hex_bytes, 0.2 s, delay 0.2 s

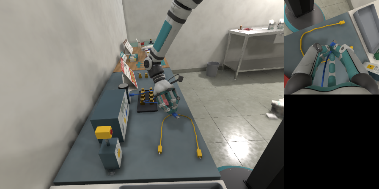R 103 405 504, 29 75 -60, -95 18 -24, 10, tips 0 -13 146, 9 -3 146, 7 10 146, -6 12 146, -12 -6 146. Camera 503, -5 52 85, 99 10 0

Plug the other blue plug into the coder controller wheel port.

80483779D6CD873933FFF800800800800800800800800800800800800800800800
